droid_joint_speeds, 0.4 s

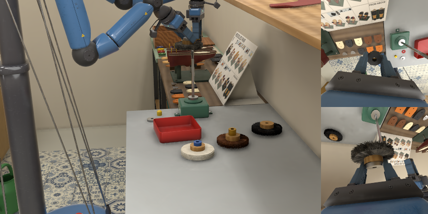R joints -8 4 124 5 -83 -5, 568 -130 342, 69 17 -71, -24 97 0, 47. L joints -13 49 56 0 -106 160, 680 77 312, 0 0 -100, -54 -84 0, 38. Torso joints 830. Base. Camera -56 -1913 682, 25 91 -32, 96 -28 -4

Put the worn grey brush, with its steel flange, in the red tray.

[0.23, -0.48, 0.02, -0.08, 0.47, 0.06, 0.60, 0.00, 0.01, -0.02, 0.00, 0.01, 0.00, 0.70, 0.000, 0.000, 0.000, 0.000]
